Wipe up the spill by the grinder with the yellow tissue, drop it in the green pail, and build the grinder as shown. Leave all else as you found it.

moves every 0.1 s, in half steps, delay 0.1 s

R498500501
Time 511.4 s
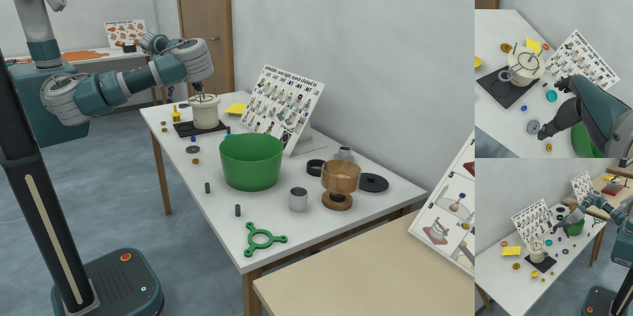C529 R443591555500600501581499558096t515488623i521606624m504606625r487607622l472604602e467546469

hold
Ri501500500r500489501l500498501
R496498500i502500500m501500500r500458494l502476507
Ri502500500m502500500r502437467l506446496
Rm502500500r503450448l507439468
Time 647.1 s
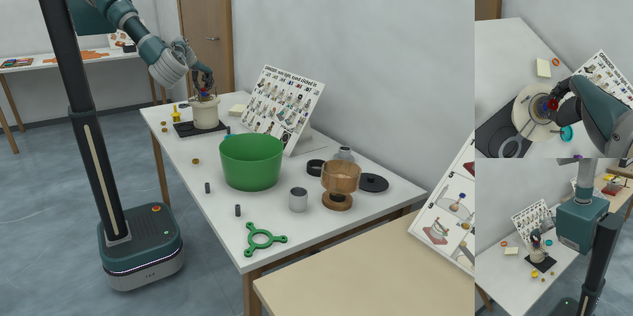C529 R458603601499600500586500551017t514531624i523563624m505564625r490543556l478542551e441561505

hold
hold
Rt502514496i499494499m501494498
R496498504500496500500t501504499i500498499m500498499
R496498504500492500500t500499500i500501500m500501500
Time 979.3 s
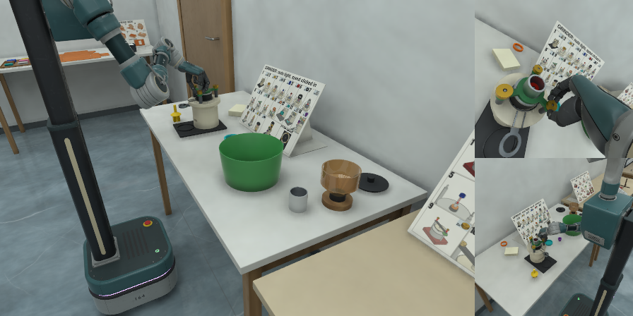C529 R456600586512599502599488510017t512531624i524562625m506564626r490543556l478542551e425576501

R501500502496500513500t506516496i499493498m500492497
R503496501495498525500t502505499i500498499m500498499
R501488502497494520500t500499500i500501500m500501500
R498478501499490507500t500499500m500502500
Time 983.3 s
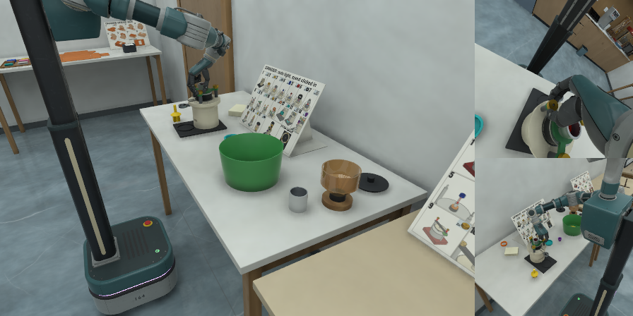C529 R456601586501600499402500480017t513531623i524561624m507565625r490540560l479540554e462534521

R496500504500582500500t507524491r500501497l500501498
R495498503500580500500e500508426
R495498503502570499500
R497498504501556497500t511524491r500501499l500501499
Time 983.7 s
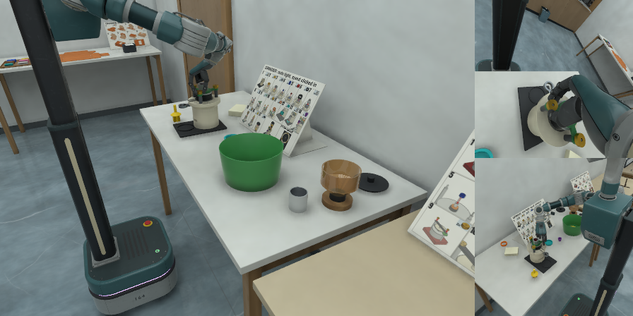C529 R456601586500600500409500541016t509531623i524562624m507565625r490541557l478541552e463536502

R497498504500534500500
R497498504500514500500t514524491r500501499
hold
hold
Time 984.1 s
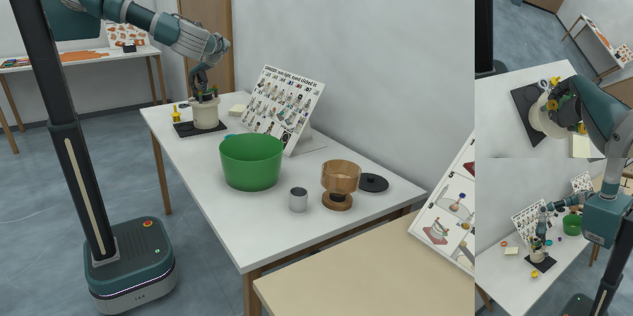C529 R456601586499600499416500554016t509531623i524562624m507564625r490542556l478542551e462537498

R497500504t511519494i498494498m498489496r500501500
R497500504502498499500t504506499i499498500m499496499r500501500
R497498504502494499500t500499500i500501500m500501500r500499500
R497498504499488498500t500499500i500501500r500499500
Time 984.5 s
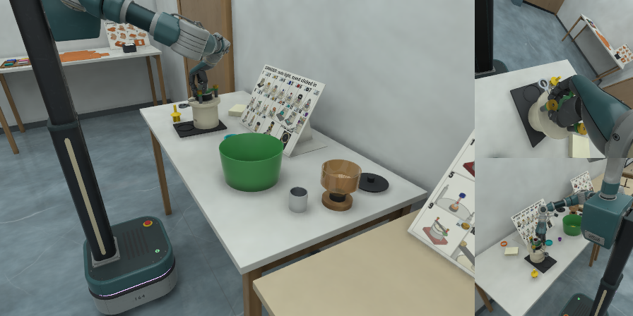C529 R456601586499600500415499553019t509530624i524563625m507565625r490543556l478542551e462537499

R499498503499472498500t500499500i500502500m501502500
R498500501500454500500t500499500i500502500m501503500
R498500501501436502500t501495500i500504500m500505500r500500501l500499501
R497500499500424500500t504495500i500505500m499503500r500498503l500500503e503486572
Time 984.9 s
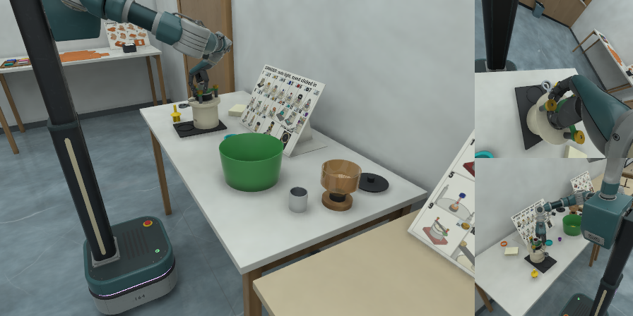C529 R456601586500600500403500524025t509527624i524566625m508568625r490542556l478541551e463537507

R498498501500420500500t505496500i500503500r500499506l500499504
R498498501498422501500t505503501i500498500m499497500r500499509l501498507
R498500501498430501500t503510501i500491500m500491500
R498500501500444500500m500492500
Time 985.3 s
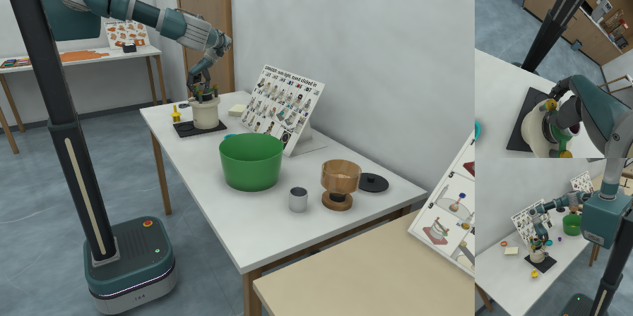C529 R456601587500600500405500470023t515527624i524566625m506566625r491540565l479539558e462534521

R497500499499470498500t501507499i499497500m500496499r499500500
R499500498499492498500t501515494i498494497m499494496r500500497l500501498
R499500498498504501500t501525490i498489496m499490495r500500497l501500497
R497500499498508501500i498488496m499489495r500500497l501500497
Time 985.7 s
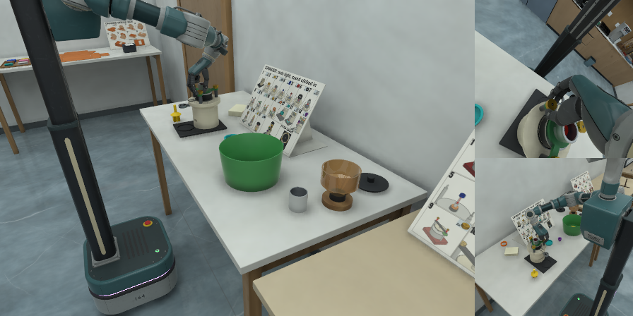C529 R456602587500600500409500458017t516531624i524564625m506563625r490540564l479540557e462534524

R497498499499520498500t502524491i498487496m500488496r500500497l501501498e504498489
R496498500501534497500t502524491r500500497l500500498
R496498500500548500500m500488495r500500497l500500498
R496498500500558500500r500500497l500500498
